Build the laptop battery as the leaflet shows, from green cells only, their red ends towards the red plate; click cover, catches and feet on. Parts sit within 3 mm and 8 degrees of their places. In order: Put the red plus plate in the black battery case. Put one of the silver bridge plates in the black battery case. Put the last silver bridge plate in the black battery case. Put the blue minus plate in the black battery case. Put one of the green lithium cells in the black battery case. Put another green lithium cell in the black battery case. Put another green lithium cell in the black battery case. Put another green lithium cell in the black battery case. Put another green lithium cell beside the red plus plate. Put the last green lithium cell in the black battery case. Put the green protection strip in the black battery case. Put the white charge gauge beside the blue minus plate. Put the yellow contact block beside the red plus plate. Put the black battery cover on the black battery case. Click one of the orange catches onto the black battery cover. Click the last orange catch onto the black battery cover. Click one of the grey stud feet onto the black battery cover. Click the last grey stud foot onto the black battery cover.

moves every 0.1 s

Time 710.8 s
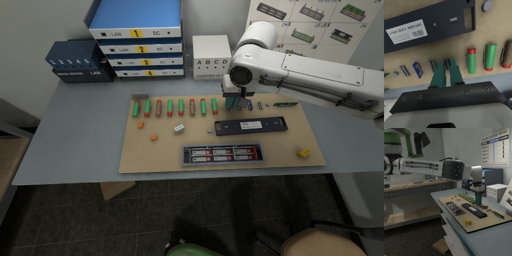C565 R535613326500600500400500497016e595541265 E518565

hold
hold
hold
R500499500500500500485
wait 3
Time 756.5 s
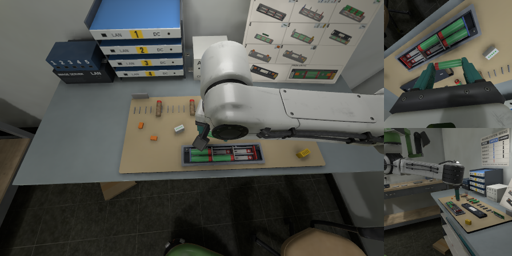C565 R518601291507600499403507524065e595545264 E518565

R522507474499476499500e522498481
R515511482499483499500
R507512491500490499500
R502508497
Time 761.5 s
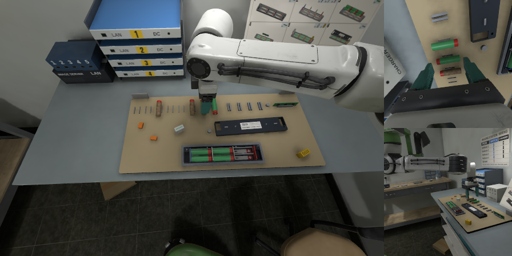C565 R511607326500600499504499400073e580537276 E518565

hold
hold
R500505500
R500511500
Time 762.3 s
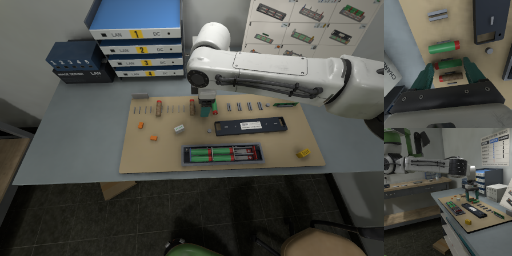C565 R511613326500600500504500400073e579541275 E518565

hold
hold
R500500499500500500489
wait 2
R500499500
hold
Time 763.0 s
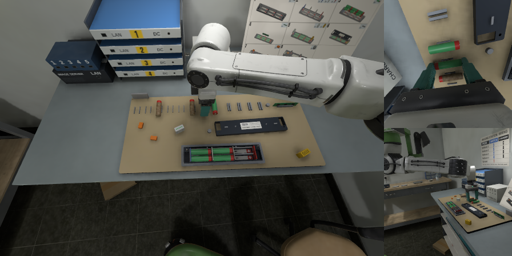C565 R511613325500600500504500400065e580541275 E518565

hold
R500495500500501500500
R501486499500503500500
R505479493501510500500e510486497
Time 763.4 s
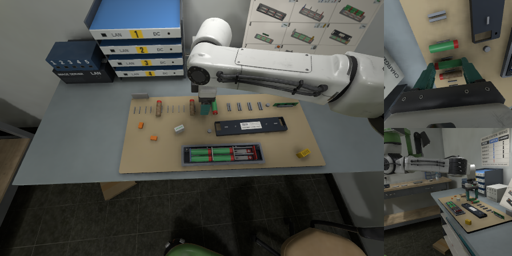C565 R511609325500600500500500400065e580540275 E518565

R511476483501518500500
R517479474501524500500
R520485469501528500500
R521491468501530499500
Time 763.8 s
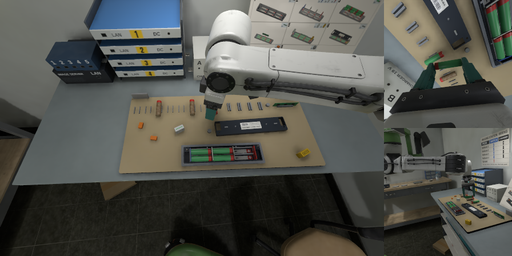C565 R518602314501600503464503407065e590536270 E518565

R520496468501530499500
R520498469500530499500e523502481
R520499470500530499500e523502480
R520500470501530499500e522503479
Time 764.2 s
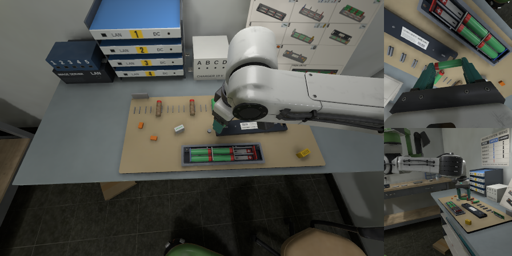C565 R527601301503600503427505432065e600537261 E518565

R520500469501530499500
R521500468500530498500
R522500467500530498500
R521502466500529498500
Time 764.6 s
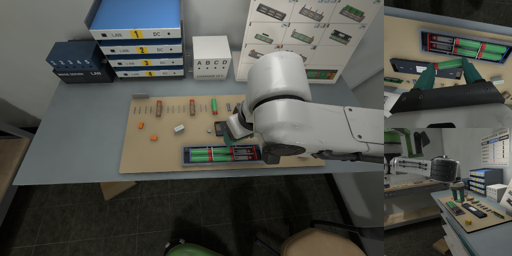C565 R536601287507600502405507470065e609540251 E518565

R521505467500526499500
R516509474500520499500e514507478
R510512484500513499500
R504510493500507499500
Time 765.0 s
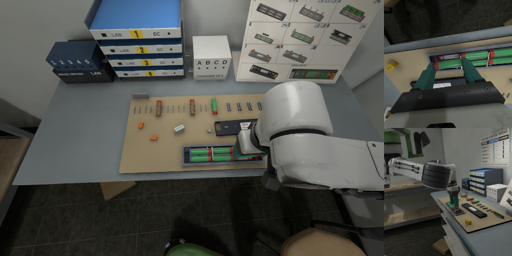C565 R542605278509600501400509495065e615543242 E518565

R501505498
hold
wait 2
R500501500
R500502500
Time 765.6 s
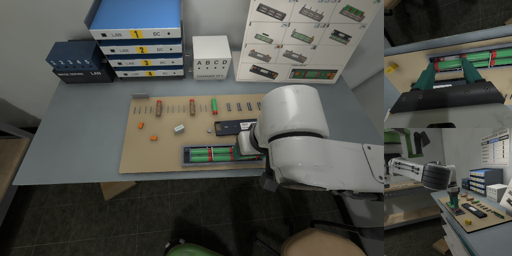C565 R542606278509600501400509496065e615544242 E518565

R500503500
R500504500
R499503500
R499502500500500501500
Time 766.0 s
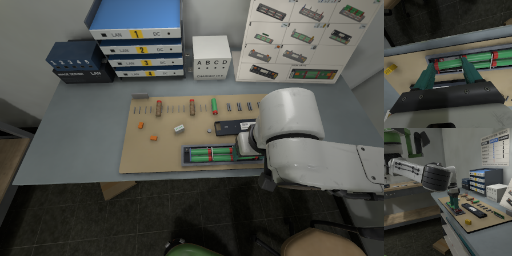C565 R542608278509600501400509496065e615545242 E518565

R499501500500500503500
R500502500500500506500
R500503500500500506500
R501504500500500505500
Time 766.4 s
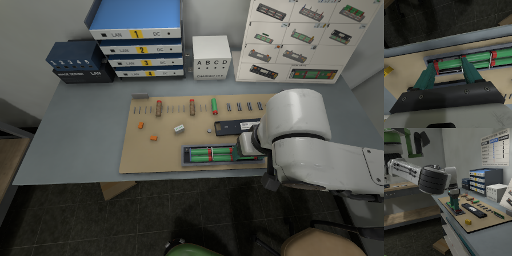C565 R542609278502600500400502496065e616548238 E518565

R500504499
R500504499
R500503500
hold
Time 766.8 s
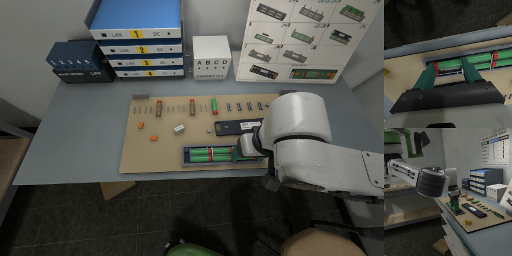C565 R542611278500600500400500496065e617549236 E518565

hold
hold
R500499500499500500508
hold
R500500500500500500500
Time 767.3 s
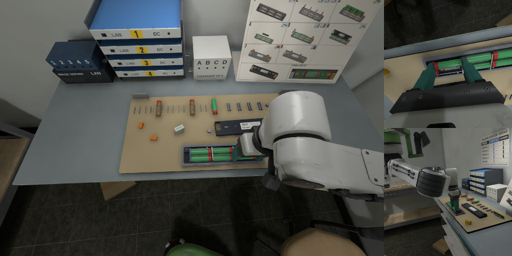C565 R542611278500600499400500496065e617549236 E518565

hold
hold
hold
R499495500500502500500
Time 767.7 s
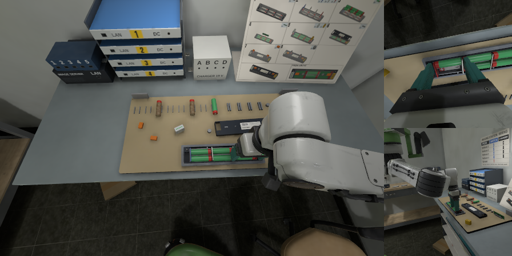C565 R542611278500600500400500496073e617549236 E518565

R499488502500505500500
R496484510500510500500
R490485520500518500500
R486489528500524500500e485499525
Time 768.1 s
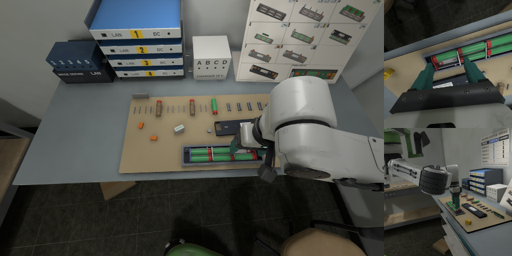C565 R540605282500600500401500512073e615548240 E518565

R485493530500527500500e483500526
R485497530500528500500
R486499529500528500500
R486499528500528500500
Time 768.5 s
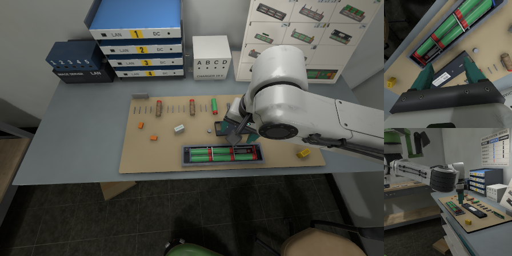C565 R533603295500600499414500551073e607549251 E518565

R487499528500528500500
R487500528501528500500
R487500528501528500500e481502518
R486500528500528500500e480501518
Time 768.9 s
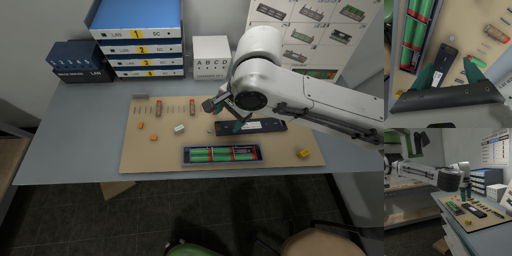C565 R528603307500600500442500581073e599551259 E518565

R486499529500528500500e478502518
R485500530501527500500e477502518
R484502531501527500500e475502518
R486505528501523500500e477503515
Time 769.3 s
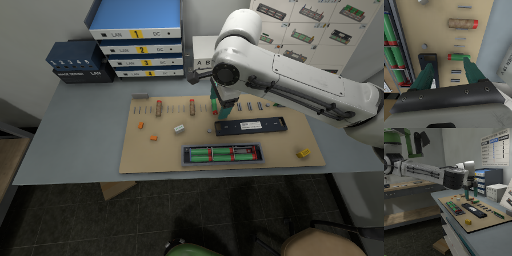C565 R521604320500600499479500598073e589552267 E518565

R491509520501517500500e483506509
R495510511500510500500e490505505
R498505504500504500500
hold
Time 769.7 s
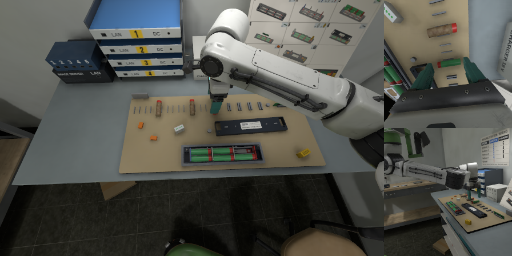C565 R519607326500600499497501600073e584553270 E518565

R500499500
hold
R500501500
R500506500
R500511500
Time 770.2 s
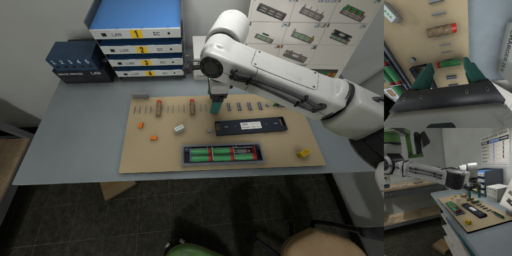C565 R519608326500600500496500600073e584554269 E518565

R500513499
R500512499
R500508500
hold
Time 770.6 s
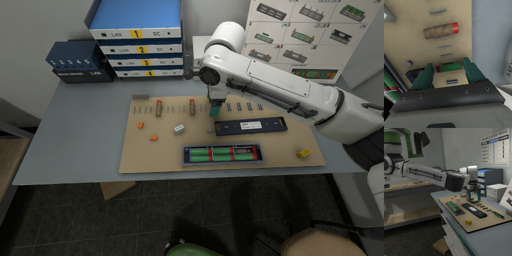C565 R519613326500600500496500600073e583557269 E518565

hold
hold
R500499500500500500489
hold
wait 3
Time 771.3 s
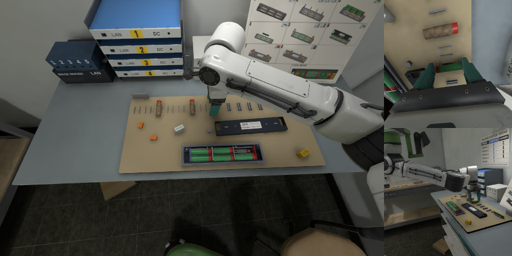C565 R519613326500600500496500600065e583557269 E518565

hold
R500495499500499500500
R501487498500497500500
R504480493500490500500
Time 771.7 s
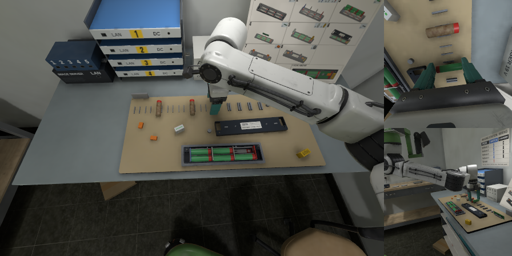C565 R519610325500600500493500600065e583556269 E518565

R508476484499482500500e516485495
R512478476498475500500e521485491
R515485471498472499500e523488488
R515492469498471499500e522492486
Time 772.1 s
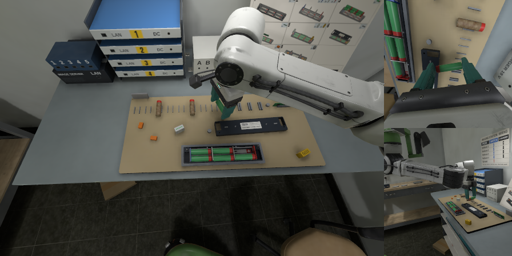C565 R524602315501600498457502590065e591550265 E518565

R515495469498470499500e521493485
R515497470498470499500e520494485
R515499471498471499500e518496485
R515500471498471499500e518495484
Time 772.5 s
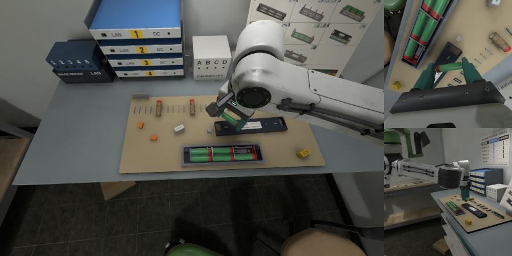C565 R531601302503600497423504563065e600548259 E518565

R515499471499471498500e518493484
R515499471499471498500e518493483
R515500470499471498500e519493481
R516502469499472499500e518494479
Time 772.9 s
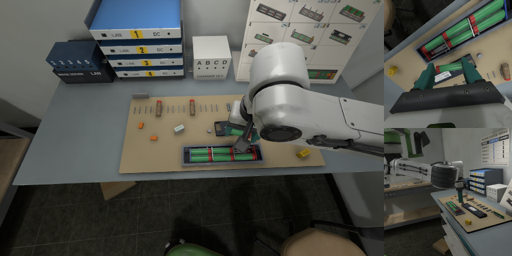C565 R537601289507600499403507525065e608545251 E518565

R516505469499474499500
R513509475500479499500
R507512485500486499500
R502511494499493499500
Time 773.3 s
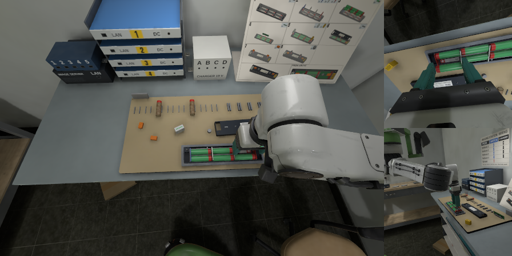C565 R542605281508600500400508498065e614546243 E518565

hold
R500501500500499500500
hold
hold
hold
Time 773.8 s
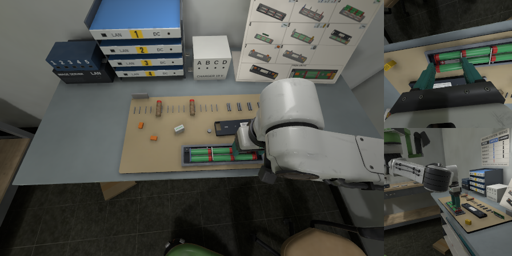C565 R542606281508600500400508496065e614546242 E518565

R500500500500501499500
R500501501
R500503501
R500503500
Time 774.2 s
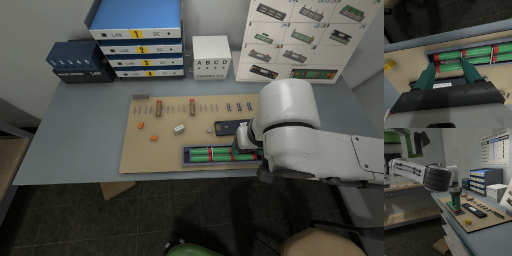C565 R542607281509600500400509497065e613546243 E518565

R499502499
R499501499500500501500
R499502500500500504500
R500503500500500506500
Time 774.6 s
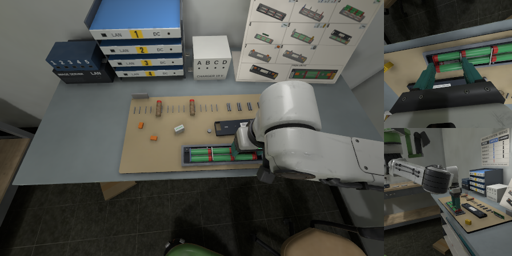C565 R541608281506600500400506497065e614548242 E518565

R501504500500500505500
R501505500500500504500
R501505500
R501504500
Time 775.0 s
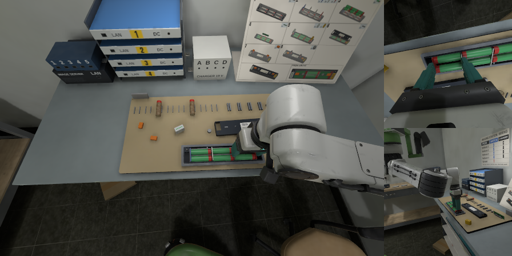C565 R542610281501600500400501497065e616550238 E518565

R500502500
hold
hold
hold
